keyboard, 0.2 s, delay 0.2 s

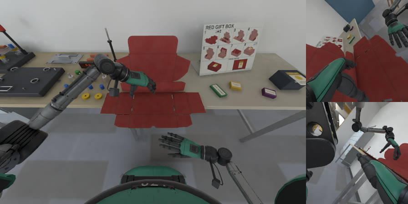R 102 579 119, -56 81 18, -77 -59 23, 29, tips 56 104 74, 27 143 97, 4 153 102, -17 142 101, -40 123 85. L -53 381 344, 1 98 18, -98 4 -21, 96, tips 16 9 124, 21 -104 125, 4 -105 125, -13 -106 122, -28 -104 102. Base. Head 0 45. Camera 1275, 0 80 60, 100 0 0

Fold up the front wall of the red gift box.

R> a9 f4 w34 x1 L> d2 f27 w9 e1 j1 x23 index 0 2 0 middle 0 2 0 ring 0 1 0 little 0 2 1
